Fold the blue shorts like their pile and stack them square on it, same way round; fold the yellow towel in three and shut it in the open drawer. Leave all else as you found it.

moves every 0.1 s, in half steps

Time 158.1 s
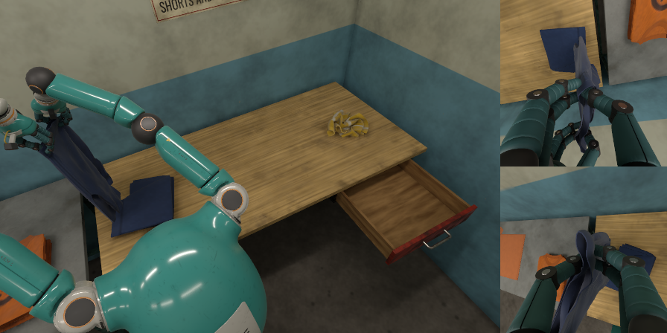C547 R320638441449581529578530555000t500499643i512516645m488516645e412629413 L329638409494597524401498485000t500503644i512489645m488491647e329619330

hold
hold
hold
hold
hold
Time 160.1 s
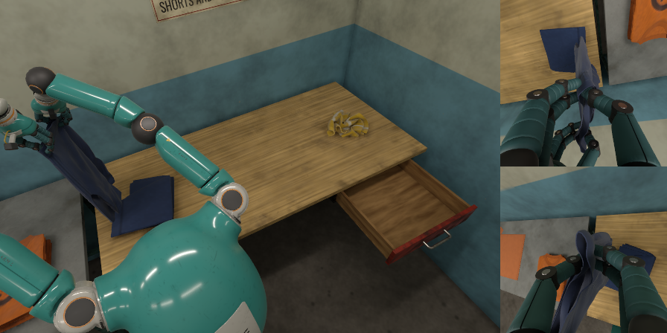C547 R320638441449581529578530555000t500499643i512516645m488516645e412629413 L329638409494597524401498485000t500503644i512489645m488491647e329619330

hold
R503500503 L504500499
R510506505499500498500 L511504501497500500500
R518512506498500494500 L520512501
R525518507498500494500 L524516503497500500500
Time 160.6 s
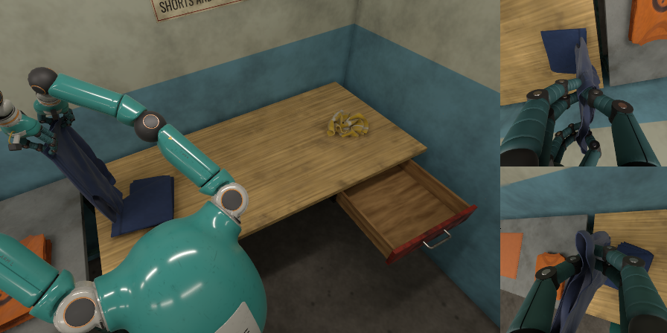C547 R321639441450582528578529555000t500499643i512516645m488516645e414629416 L331639410494597523401498485000t500503644i512489645m488491647e329619331

R524520506498500494500 L525518502497500500500
R525520507496500493500 L528520502496500498500
R528522508495500491500 L531522502496500498500
R531524508495500491500 L534522502496500498500
R535524509495500491500 L535522504
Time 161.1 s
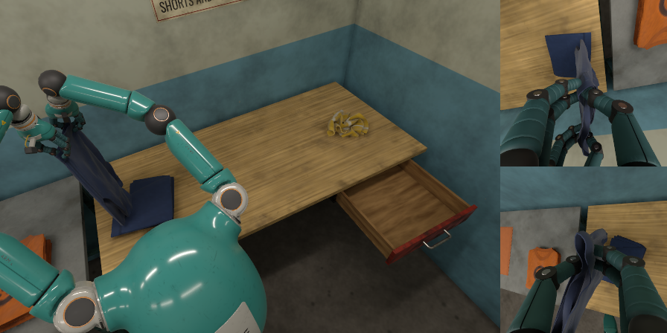C547 R329646442456587524580525554000t500499643i512516645m488516645e420630424 L338645410495598520401498485000t500503644i512489645m488491647e329619331

R536522511495500491500 L536522505497500500500
R537522513496500490500 L538522507494500500500
R537524513495500488500 L539524508
R539524514494500490500 L540524510496500498500
R540524513494500490500e527502525 L542524509
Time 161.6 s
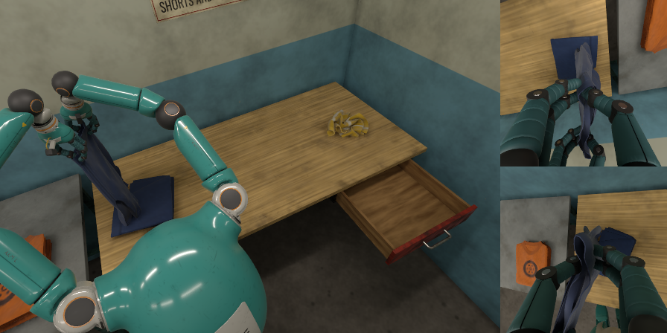C547 R337651444463591521582521553000t500499643i512516645m488516645e426631431 L347651412495598517401498485000t500503644i512489645m488491647e331620334

R540526513492500488500e526500520 L542526509496500498500
R539528511494500490500e524506524 L542528509
R537530513495500488500e524512524 L539528508496500498500
R537532513495500488500e525512523 L536532508
R535532512495500491500 L535532509497500500500
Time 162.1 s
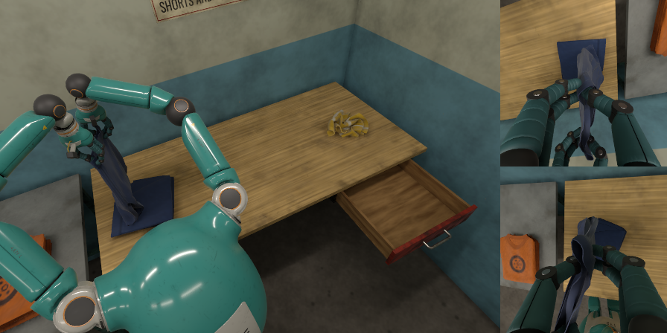C547 R347659447472595516584516552000t500499643i512516645m488517645e432633437 L357659415496599514401498485000t500503644i512489645m488491647e333620338

R533530511496500493500 L535532507497500500500
R533530508496500493500 L534530505
R532530509495500491500 L532530506497500497500
R529530509495500491500 L531528508
R528526508496500493500 L529528506497500500500
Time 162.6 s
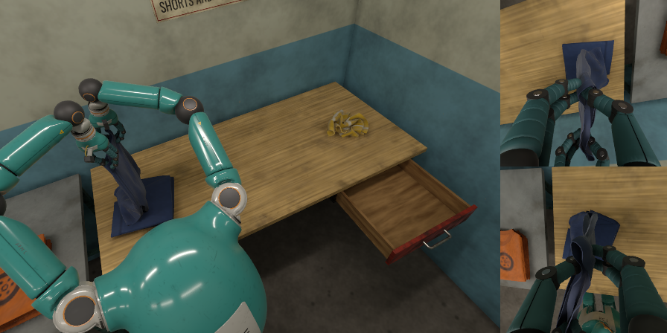C547 R356668449479597512585512551000t500499643i512516645m488517645e438636442 L365668417497599512401499485000t500503644i512489645m488491647e334621343

R528526508496500493500 L528526505497500500500
R528524508496500493500 L528524505
R525522507498500494500 L525524505499500498500
R522520507498500494500 L522522504497500500500
R520518504 L520518504
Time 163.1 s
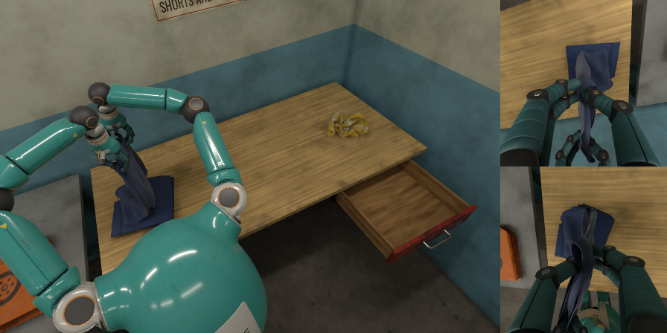C547 R362674450484598509586509551000t500499643i512516645m488517645e442639446 L371674418497599510401499485000t500503644i512489645m488491647e336622346

R513510502497500497500 L514510501
R507502502 L507504499
hold
hold
hold
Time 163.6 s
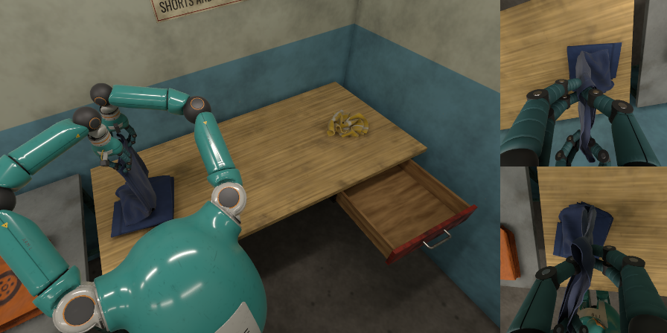C547 R363675450485598508586509551000t500499643i512516645m488517645e443639447 L372675418497599510401499485000t500503644i512489645m488491647e337623347

hold
hold
hold
hold
hold
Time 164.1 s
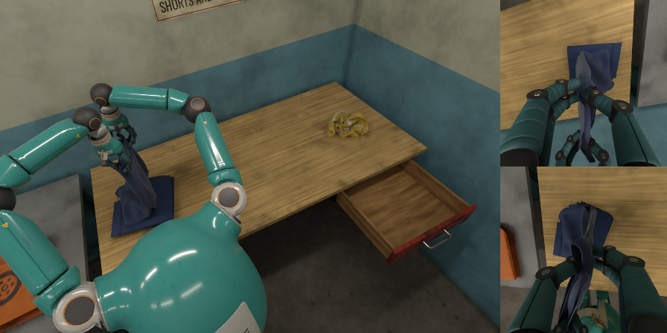C547 R363675450485598508586509551000t500499643i512516645m488517645e443639447 L372675418497599510401499485000t500503644i512489645m488491647e337623347

hold
hold
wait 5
R510500502 L511500501
R520500504 L518500503
R528500505 L524500503
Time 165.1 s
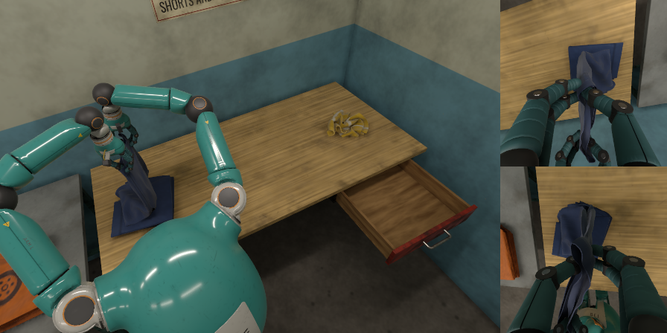C547 R365675451485598508586509551000t500499643i512516645m488517645e445639447 L374675419497599510401499485000t500503644i512489645m488491647e338622348

R531500505500498497500 L527500503499500498500
R532500504 L528502502
R534502505497500497500e531494505 L531502502
R536502505e532496506 L532502504
R536500505500500497500 L532500504
